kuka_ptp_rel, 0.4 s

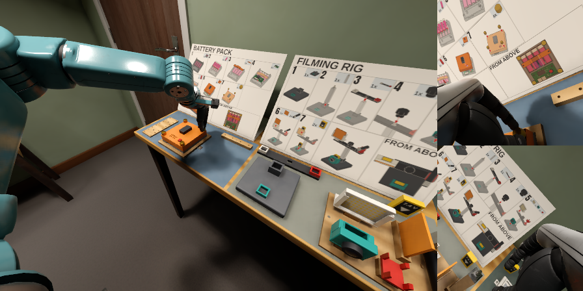R joints 134 75 -67 121 92 -100 46, 478 -331 217, 0 0 -100, 100 0 0, 16, tips 15 25 125, 15 69 126, 6 43 74. L joints 144 49 -123 108 72 -65 75, 633 268 54, 0 1 -100, -98 -22 0, 3, tips 15 -33 124, 16 -58 126, 6 -44 64. Torso joints 97. Base. Head 24 41. Camera 249 35 352, 69 31 -66, 41 -91 0

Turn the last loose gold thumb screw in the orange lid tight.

R: PTP_REL {A1 0.26, A2 -0.16, A3 0.15, A4 -0.14, A5 0.13, A6 -0.28, A7 0.03}
R: GRIP(16.6)
L: PTP_REL {A1 -4.62, A2 6.79, A3 5.04, A4 -8.47, A5 25.37, A6 13.75, A7 -60.23}
L: GRIP(0.0)
SET_torso({t1 -1.4})
